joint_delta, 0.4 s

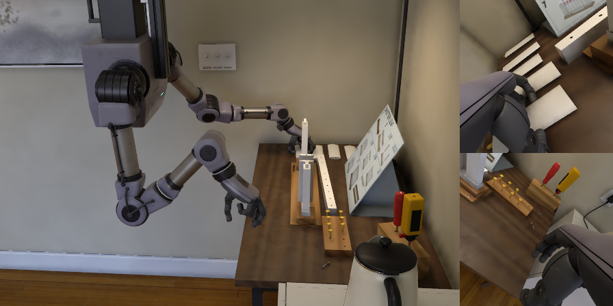R joints -3 2 138 -1 -106 0, 370 -287 156, -13 -5 -99, 99 0 -13, 54, tips 15 12 124, 24 81 126, 5 81 125, -11 40 66, -27 38 59. L joints 20 35 60 43 -49 -17, 542 578 -3, 0 0 -100, -100 -7 0, 26, tips 15 -18 108, 24 -75 109, 5 -44 71, -11 -40 63, -27 -38 57. Torso joints 523. Base. Camera 503 -1520 853, -12 92 -37, 99 12 -3

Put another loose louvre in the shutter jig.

R501499500499499499499t500500500i500500500m500500500r500500499l500500500 L484516547497473531484t501491499i499507499m500500496r500500497l500500497 B500500500
